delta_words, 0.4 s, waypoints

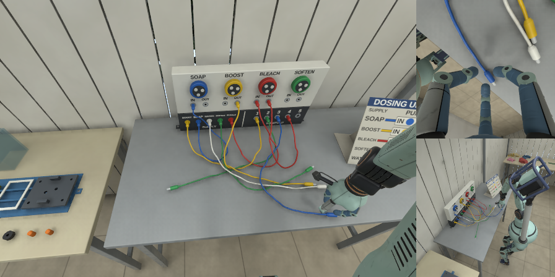R 405 622 238, 0 100 0, 92 -1 38, 31, tips 0 -23 146, 20 12 147, -20 12 146. Base. Head -6 49. Camera 676, 0 75 66, 100 0 0

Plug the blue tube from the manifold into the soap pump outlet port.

R left 9 down 37 near 9 ccw 2 open 1i500500500m500500500 B500500500
